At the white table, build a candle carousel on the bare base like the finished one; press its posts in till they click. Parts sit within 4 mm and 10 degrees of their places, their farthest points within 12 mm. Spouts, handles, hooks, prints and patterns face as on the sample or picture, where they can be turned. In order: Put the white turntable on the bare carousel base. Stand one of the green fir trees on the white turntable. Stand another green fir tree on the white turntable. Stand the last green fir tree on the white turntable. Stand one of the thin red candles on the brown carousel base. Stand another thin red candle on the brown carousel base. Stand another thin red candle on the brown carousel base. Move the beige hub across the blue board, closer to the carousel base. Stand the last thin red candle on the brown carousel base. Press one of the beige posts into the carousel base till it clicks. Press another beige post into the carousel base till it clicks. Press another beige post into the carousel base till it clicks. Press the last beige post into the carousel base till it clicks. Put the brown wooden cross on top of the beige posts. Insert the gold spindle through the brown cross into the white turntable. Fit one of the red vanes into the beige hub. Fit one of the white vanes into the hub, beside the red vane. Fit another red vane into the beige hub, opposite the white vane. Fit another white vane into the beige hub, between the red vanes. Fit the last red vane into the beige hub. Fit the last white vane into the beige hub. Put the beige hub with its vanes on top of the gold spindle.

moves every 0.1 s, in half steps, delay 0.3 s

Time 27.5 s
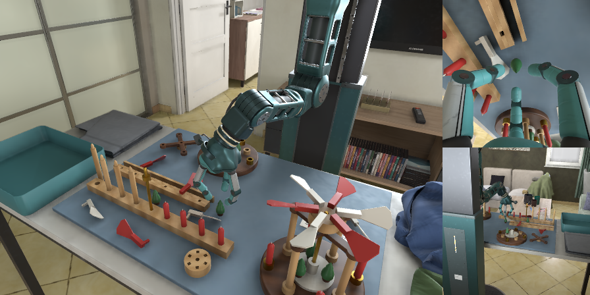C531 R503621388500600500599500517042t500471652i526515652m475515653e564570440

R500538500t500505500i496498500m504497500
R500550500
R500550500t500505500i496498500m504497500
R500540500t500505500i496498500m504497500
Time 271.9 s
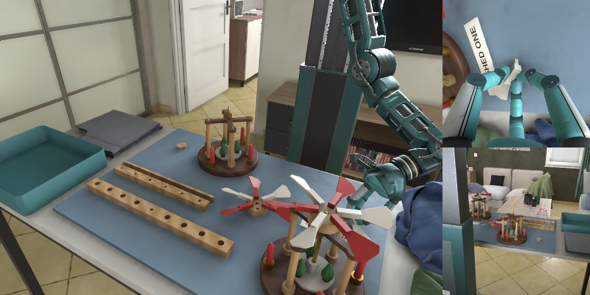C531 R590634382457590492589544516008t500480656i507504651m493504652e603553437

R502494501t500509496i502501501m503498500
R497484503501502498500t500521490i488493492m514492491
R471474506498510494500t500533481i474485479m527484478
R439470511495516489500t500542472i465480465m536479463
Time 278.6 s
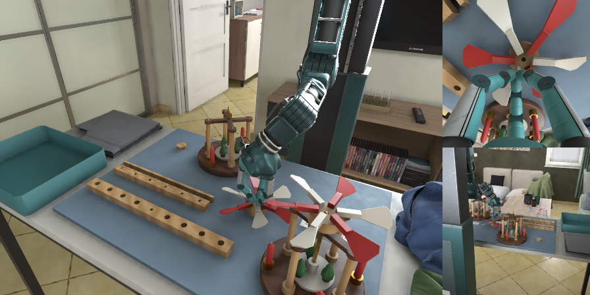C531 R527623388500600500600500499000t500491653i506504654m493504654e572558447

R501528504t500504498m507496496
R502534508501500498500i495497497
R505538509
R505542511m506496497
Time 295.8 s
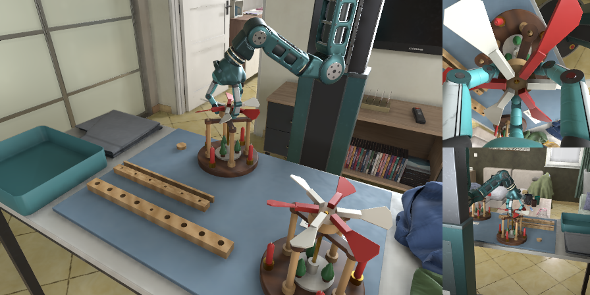C531 R509592455500600500600500491054t500465652i531518652m470517652e584563471

Rt500494500i505503500m495503500
Rt500493500i507504500m493504500
R500498500i505503500
R500482500t500497500
R500464500
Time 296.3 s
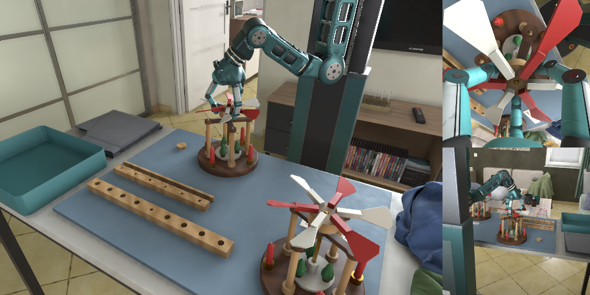C531 R509593455500600500600500491062t500461652i534520652m466519652e584563471

R500454500
R500448500
R497432497498502501500
R495418495497502503500
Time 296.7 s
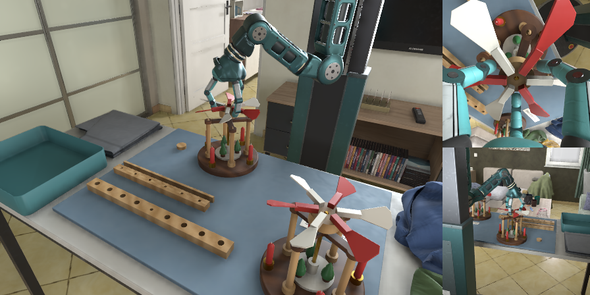C531 R509588455500600500600500491071t500457652i538522652m462522652e581562470

R492422494497504503500
R495438495496504501500
R497464497498502501500
hold
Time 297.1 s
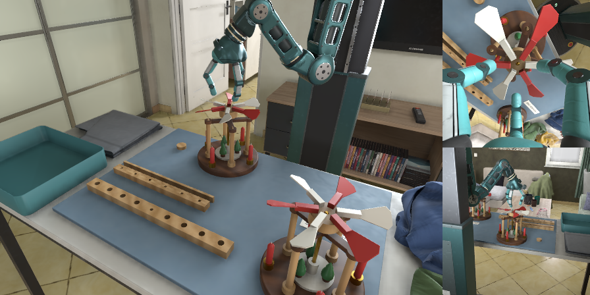C531 R508573455498600498599502490071t500456652i538522652m462522652e570561467

hold
hold
hold
hold
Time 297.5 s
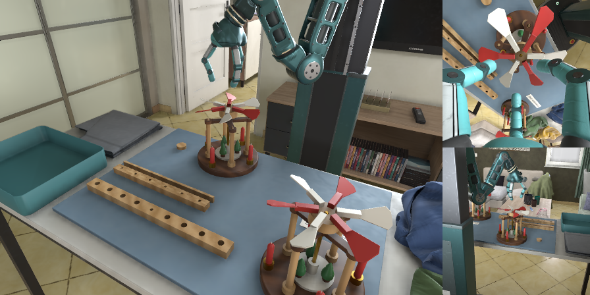C531 R507566454497600497599502488071t500456652i538522652m462522652e566561465

hold
hold
hold
hold
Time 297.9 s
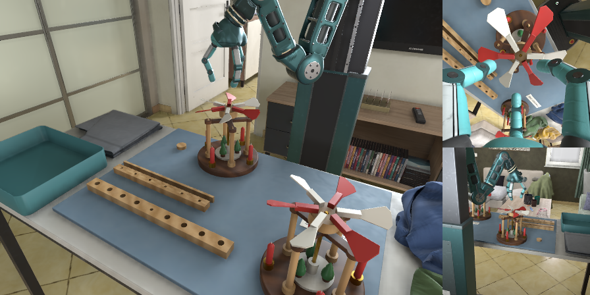C531 R507566454497600497599502488071t500456652i538522652m462522652e566561465

hold
hold
hold
hold
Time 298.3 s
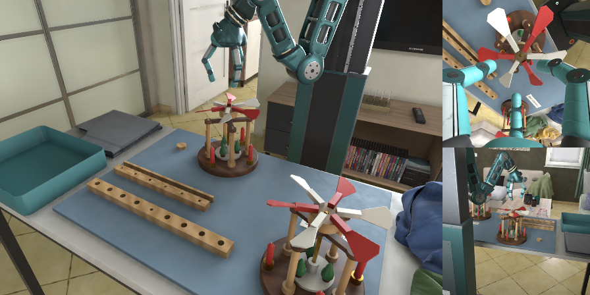C531 R507566454497600497599502488071t500456652i538522652m462522652e566561465

done
